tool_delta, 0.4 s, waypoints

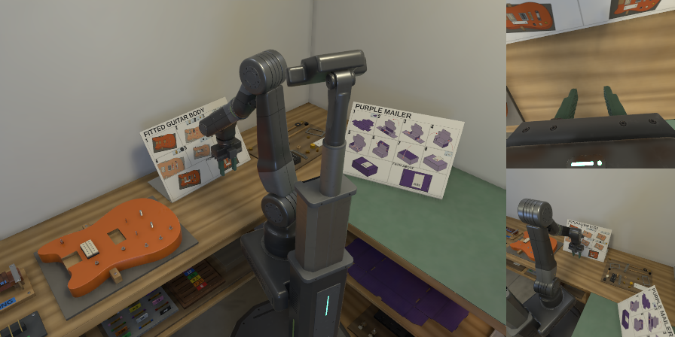R -133 894 1228, -1 100 -1, 79 1 61, 45. Base. Camera 1869, -2 59 81, 100 4 0

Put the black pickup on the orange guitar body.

R500653498498500501500
